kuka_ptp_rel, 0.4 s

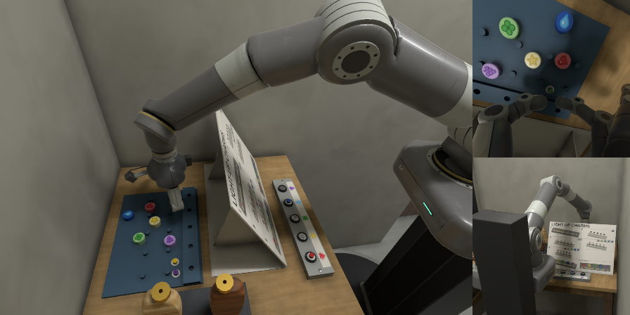R joints -10 61 -20 70 2 59 34, 752 -40 869, 3 -7 -100, 48 -87 8, 13, tips 0 -19 158, 30 124 157, 0 17 160, -30 125 157. Torso joints 807. Base. Camera 559 451 1451, 2 -77 -64, -100 -6 4

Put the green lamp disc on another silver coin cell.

PTP_REL {A1 0.10, A2 0.39, A3 0.05, A4 -0.33, A5 0.07, A6 -0.06, A7 0.02}
